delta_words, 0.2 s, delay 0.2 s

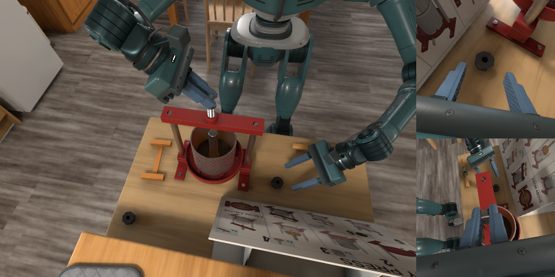R -13 365 306, 69 71 -13, -19 0 -98, 12. L 215 643 245, -73 67 -10, -14 -1 99, 57. Base. Camera 1472, -4 86 50, 100 4 0

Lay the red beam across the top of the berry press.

R left 1 down 13 away 1 tipaway 0 close 12 L right 0 B500500500
